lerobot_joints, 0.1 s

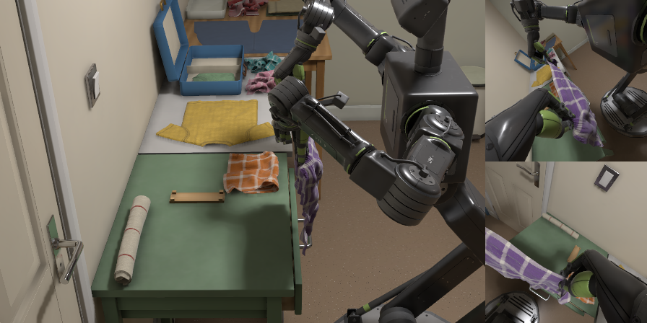R joints 125 40 -88 126 103 -82 88, 335 -60 1116, -22 17 -96, 97 9 -21, 0, tips 16 43 125, 26 51 126, 3 45 125, -10 43 56, -22 42 51. L joints 113 70 -85 111 136 -86 -38, 333 228 1112, -9 -1 -100, -2 100 -1, 0, tips 15 -39 125, 26 -49 125, 8 -50 126, -10 -43 55, -22 -42 51. Torso joints 385. Base. Camera 398 1498 1828, 4 -87 -50, -100 -3 -3
{"right_j1.pos": 125.4, "right_j2.pos": 40.3, "right_j3.pos": -87.7, "right_j4.pos": 126.1, "right_j5.pos": 102.6, "right_j6.pos": -81.6, "right_j7.pos": 87.8, "right_grip.pos": 0, "right_thumb_x.pos": 15.9, "right_thumb_y.pos": 42.8, "right_thumb_z.pos": 125.1, "right_index_x.pos": 26.2, "right_index_y.pos": 51.2, "right_index_z.pos": 125.9, "right_middle_x.pos": 2.7, "right_middle_y.pos": 45.4, "right_middle_z.pos": 124.5, "right_ring_x.pos": -9.7, "right_ring_y.pos": 43.0, "right_ring_z.pos": 55.7, "right_little_x.pos": -21.7, "right_little_y.pos": 42.0, "right_little_z.pos": 50.8, "left_j1.pos": 112.8, "left_j2.pos": 70.0, "left_j3.pos": -85.3, "left_j4.pos": 111.1, "left_j5.pos": 136.1, "left_j6.pos": -85.8, "left_j7.pos": -38.1, "left_grip.pos": 0, "left_thumb_x.pos": 15.4, "left_thumb_y.pos": -39.4, "left_thumb_z.pos": 125.1, "left_index_x.pos": 25.7, "left_index_y.pos": -49.5, "left_index_z.pos": 125.5, "left_middle_x.pos": 8.2, "left_middle_y.pos": -50.1, "left_middle_z.pos": 125.8, "left_ring_x.pos": -9.7, "left_ring_y.pos": -43.4, "left_ring_z.pos": 55.5, "left_little_x.pos": -22.0, "left_little_y.pos": -41.9, "left_little_z.pos": 50.9, "t1.pos": 384.6, "forward.pos": 0.0, "left.pos": 0.0, "turn_left.pos": 0.0}

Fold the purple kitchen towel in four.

{"right_j1.pos": 125.4, "right_j2.pos": 40.2, "right_j3.pos": -87.9, "right_j4.pos": 127.7, "right_j5.pos": 101.9, "right_j6.pos": -81.7, "right_j7.pos": 88.8, "right_grip.pos": 0, "right_thumb_x.pos": 16.9, "right_thumb_y.pos": 62.8, "right_thumb_z.pos": 117.1, "right_index_x.pos": 20.4, "right_index_y.pos": 38.6, "right_index_z.pos": 121.1, "right_middle_x.pos": 4.5, "right_middle_y.pos": 38.2, "right_middle_z.pos": 120.1, "right_ring_x.pos": -10.2, "right_ring_y.pos": 42.6, "right_ring_z.pos": 55.8, "right_little_x.pos": -21.1, "right_little_y.pos": 41.7, "right_little_z.pos": 51.0, "left_j1.pos": 112.5, "left_j2.pos": 71.1, "left_j3.pos": -85.2, "left_j4.pos": 113.0, "left_j5.pos": 135.3, "left_j6.pos": -85.2, "left_j7.pos": -38.0, "left_grip.pos": 0, "left_thumb_x.pos": 17.7, "left_thumb_y.pos": -63.2, "left_thumb_z.pos": 115.8, "left_index_x.pos": 20.7, "left_index_y.pos": -37.5, "left_index_z.pos": 120.8, "left_middle_x.pos": 4.8, "left_middle_y.pos": -38.5, "left_middle_z.pos": 119.7, "left_ring_x.pos": -9.8, "left_ring_y.pos": -43.0, "left_ring_z.pos": 55.5, "left_little_x.pos": -21.4, "left_little_y.pos": -41.2, "left_little_z.pos": 51.2, "t1.pos": 384.6, "forward.pos": -0.1, "left.pos": 0.2, "turn_left.pos": 0.0}
